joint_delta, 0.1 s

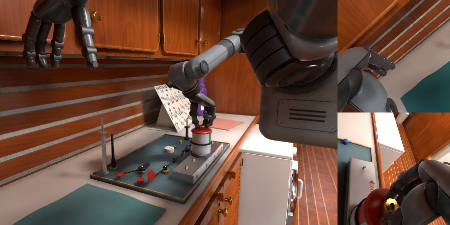R joints 90 67 -92 134 105 -105 -157, 386 -202 166, 0 1 -100, -51 -86 -1, 19, tips 18 29 123, 25 66 124, 6 65 123, -13 41 65. L joints 60 139 -39 141 114 -53 35, 428 335 397, 0 0 -100, -100 0 0, 96, tips 17 13 122, 29 -106 123, 6 -107 125, -18 -107 121. Torso joints 763. Base. Camera 48 630 390, 49 -85 -20, -87 -50 -1

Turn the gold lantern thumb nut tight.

R498510508431612539654484t502521493i499489497m500492497r500500497 L500501499502499502501500 T501 B500500500
